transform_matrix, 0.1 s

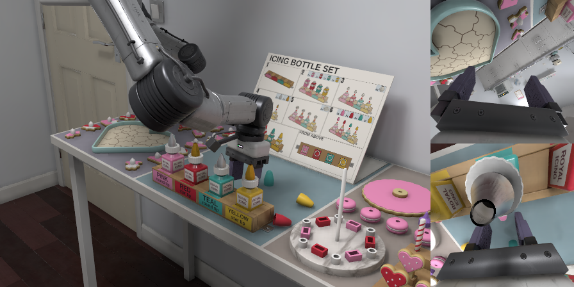R 370 -156 54, -9 -10 -99, -70 71 0, 46. L 114 181 140, -50 -59 -64, 19 -79 59, 94. Base. Camera 363 -1196 570, -6 92 -38, 100 6 0
right matrix: -0.705 -0.703 -0.094 0.370 -0.696 0.711 -0.098 -0.156 0.136 -0.003 -0.991 0.054; gripper: 0.046
left matrix: 0.848 0.185 -0.497 0.114 -0.174 -0.789 -0.590 0.181 -0.501 0.586 -0.636 0.140; gripper: 0.094
base: 0.000 0.000 0.000

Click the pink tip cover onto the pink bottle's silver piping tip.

right matrix: -0.705 -0.703 -0.099 0.370 -0.696 0.711 -0.098 -0.156 0.140 -0.001 -0.990 0.049
left matrix: 0.848 0.185 -0.497 0.114 -0.174 -0.789 -0.590 0.180 -0.501 0.586 -0.636 0.140
